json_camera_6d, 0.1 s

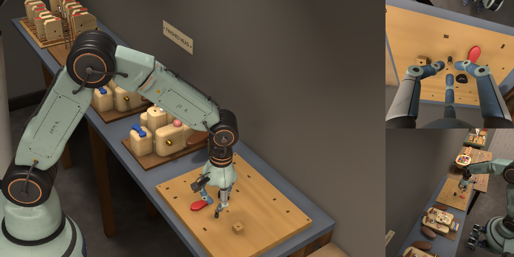R 69 202 1234, -2 80 60, -25 -58 77, 24, tips 0 -20 147, 17 10 147, -17 10 147. Base. Camera 957, 2 -80 -59
{"arm": {"position": [0.069, 0.202, 1.234], "rotation": [-0.967, 0.136, -0.214, -0.253, -0.581, 0.774], "gripper": 0.024, "thumb": [0.000, -0.020, 0.147], "index": [0.017, 0.010, 0.147], "middle": [-0.017, 0.010, 0.147]}, "base": [0.000, 0.000, 0.000]}

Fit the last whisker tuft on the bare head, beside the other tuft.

{"arm": {"position": [0.069, 0.208, 1.239], "rotation": [-0.968, 0.139, -0.211, -0.252, -0.577, 0.777], "gripper": 0.024, "thumb": [0.000, -0.020, 0.147], "index": [0.017, 0.010, 0.147], "middle": [-0.018, 0.010, 0.147]}, "base": [0.000, 0.000, 0.000]}
